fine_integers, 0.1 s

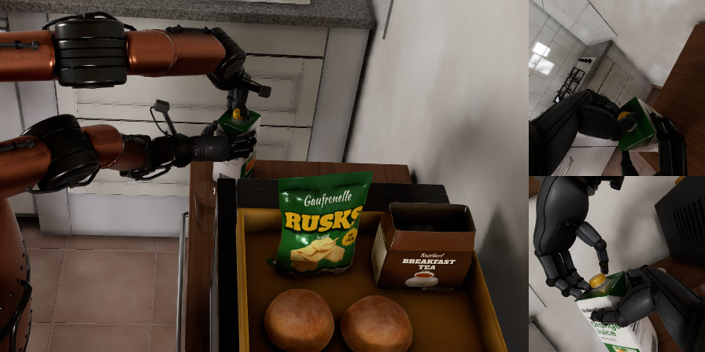R 556 347 1022, 55 81 -19, 84 -54 12, 58, tips 19 4 104, 16 75 105, 2 74 105, -10 73 102. L 558 360 1061, 1 -5 -100, -30 -95 4, 15, tips 35 -28 99, 14 -61 105, 3 -51 102, -11 -57 102. Camera 463 -847 2019, 10 73 -68, 99 -5 9
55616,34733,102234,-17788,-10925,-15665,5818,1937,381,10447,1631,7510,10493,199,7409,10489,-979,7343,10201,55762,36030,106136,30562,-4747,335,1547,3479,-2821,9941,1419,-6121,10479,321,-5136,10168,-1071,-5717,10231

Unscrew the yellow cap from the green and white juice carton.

55556,34791,101868,-17845,-10870,-15523,4349,1737,4381,9547,1645,5209,10295,199,6209,10289,-962,6804,10166,56049,35922,106292,30369,-4712,363,4635,1379,-522,10341,1629,-6561,10552,321,-6636,10468,-1067,-6546,10219
